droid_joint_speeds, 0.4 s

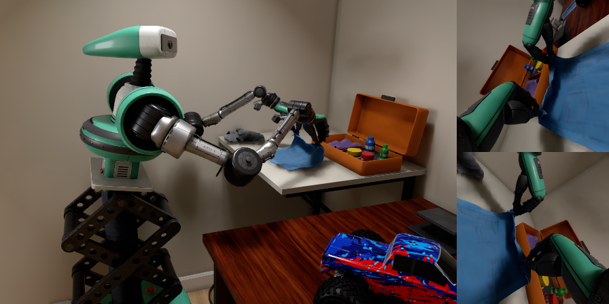R joints 68 25 -37 82 49 -60 -22, 712 -97 95, 44 -1 -90, 60 74 29, 0, tips 16 44 125, 21 58 126, 3 50 127, -13 47 122, -27 49 110. L joints 66 12 -27 78 40 -68 -26, 711 65 94, 38 0 -92, -62 74 -26, 0, tips 15 -44 125, 21 -56 126, 4 -48 126, -13 -47 121, -28 -49 109. Torso joints 188. Base. Camera -102 -1298 498, 33 89 -31, 94 -35 1

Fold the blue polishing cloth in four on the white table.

[0.02, -0.06, -0.02, -0.16, 0.02, 0.06, -0.08, 1.00, 0.000, 0.000, 0.000, 0.000, 0.000, 0.000, 0.000, 0.000, 0.000, 0.000, 0.000, 0.000, 0.000, 0.000, 0.000, 0.08, 0.01, -0.09, -0.21, 0.11, 0.11, -0.08, 1.00, 0.000, 0.000, 0.000, 0.000, 0.000, 0.000, 0.000, 0.000, 0.000, 0.000, 0.000, 0.000, 0.000, 0.000, 0.000, 0.002, 0.000, 0.000, 0.000]
